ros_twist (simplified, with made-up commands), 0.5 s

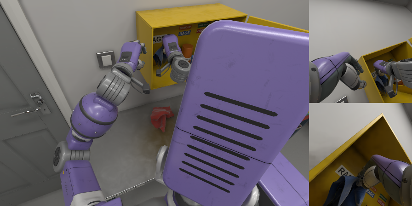R 688 -218 474, 85 -26 -46, 47 0 88, 0, tips 13 36 125, 22 50 126, 4 49 127, -11 42 119. L 536 -54 521, 63 -53 -56, -53 23 -82, 25, tips 15 -26 125, 21 -66 125, 4 -67 125, -13 -66 122. Base. Camera 19 119 824, 65 -28 -70, -38 -92 2

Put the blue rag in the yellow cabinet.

right_twist: {linear: {x: 0.069, y: -0.001, z: -0.025}, angular: {x: 0.00, y: -0.04, z: 0.00}}
right_gripper: {position: 0.000}
right_thumb: {thumb_x: 0.000, thumb_y: 0.000, thumb_z: 0.000}
right_index: {index_x: 0.000, index_y: 0.000, index_z: 0.000}
right_middle: {middle_x: 0.000, middle_y: 0.000, middle_z: 0.000}
right_ring: {ring_x: 0.000, ring_y: 0.000, ring_z: 0.000}
left_twist: {linear: {x: 0.000, y: 0.000, z: 0.000}, angular: {x: 0.00, y: 0.00, z: 0.00}}
left_gripper: {position: 0.025}
left_thumb: {thumb_x: 0.000, thumb_y: 0.000, thumb_z: 0.000}
left_index: {index_x: 0.000, index_y: 0.000, index_z: 0.000}
left_middle: {middle_x: 0.000, middle_y: 0.000, middle_z: 0.000}
left_ring: {ring_x: 0.000, ring_y: 0.000, ring_z: 0.000}
cmd_vel: {linear: {x: 0.000, y: 0.000}, angular: {z: 0.000}}
